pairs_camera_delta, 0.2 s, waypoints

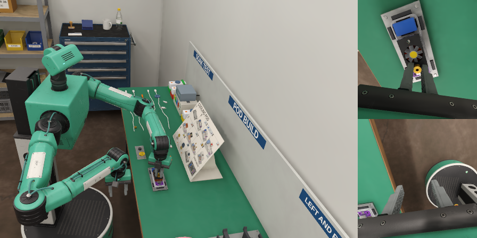R -278 339 1383, -9 84 54, -97 5 -24, 55. L -105 292 1585, -9 84 54, 97 21 -15, 15. Base. Camera 1167, 10 -84 -54

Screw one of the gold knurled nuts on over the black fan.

R: position x=+0 y=+0 z=+0 | L: position x=-1 y=+4 z=+2 grip=-4 | base forward=+0 left=+0 turn_left=+0.0
